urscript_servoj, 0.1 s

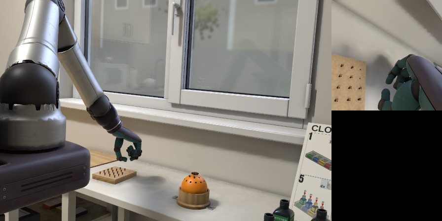R joints -47 55 -26 93 -39 22 92, 583 174 70, -3 -11 -99, 92 -40 2, 3, tips 18 34 106, 18 60 108, 7 43 74, -10 40 66, -21 39 60. Torso joints 691. Base. Camera -366 -612 410, 82 56 -12, 56 -82 5
servoj([-0.8258, 0.9639, -0.4519, 1.6297, -0.6889, 0.3926, 1.5990])
rq_move(248)
set_thumb([0.018, 0.034, 0.106])
set_index([0.018, 0.060, 0.108])
set_middle([0.007, 0.043, 0.074])
set_ring([-0.010, 0.040, 0.066])
set_little([-0.021, 0.039, 0.060])
set_torso([0.691])
set_base([0.000, 0.000, 0.0000])

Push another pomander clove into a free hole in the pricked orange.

servoj([-0.8193, 1.0379, -0.4049, 1.5390, -0.6940, 0.4274, 1.5414])
rq_move(247)
set_index([0.018, 0.059, 0.108])
set_base([0.000, 0.000, -0.0001])
